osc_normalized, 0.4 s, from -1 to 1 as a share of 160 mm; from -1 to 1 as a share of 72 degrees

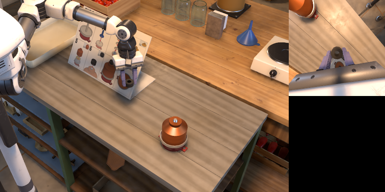R 650 -172 173, -10 -13 -99, -83 55 1, 35. Base. Camera -152 -868 1087, 58 45 -68, 62 -79 1

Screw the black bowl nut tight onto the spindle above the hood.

[-0.066, -0.597, -0.004, 0.000, -0.001, -0.065, 0.64, 0.000, 0.000, 0.000]
